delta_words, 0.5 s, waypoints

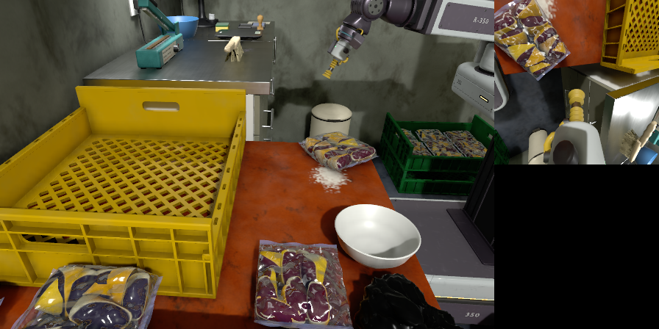R 208 264 894, -45 89 -9, -88 -46 -14, 40. Camera 462, 0 51 86, 100 1 0

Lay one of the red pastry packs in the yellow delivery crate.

R right 27 down 43 near 71 tipnear 4 cw 2 tipright 4
